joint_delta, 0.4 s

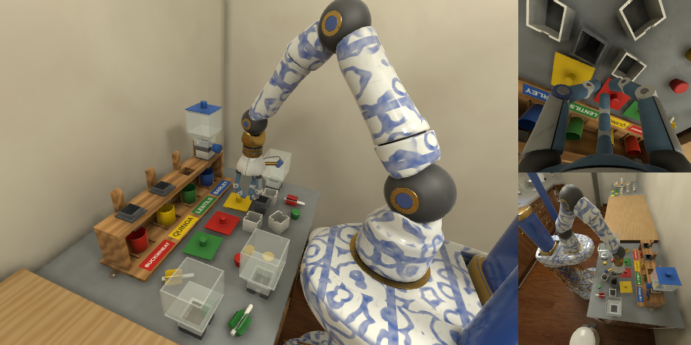R joints 32 37 7 110 -8 33 -110, 455 -193 102, 0 0 -100, 0 100 0, 15, tips 0 -16 147, 13 8 146, -14 8 146. Torso joints 577. Base. Camera 211 476 609, 27 -82 -51, -93 -35 7

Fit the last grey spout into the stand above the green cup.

R534502483533508465447501t500500500i500500500m500500500 B500500500
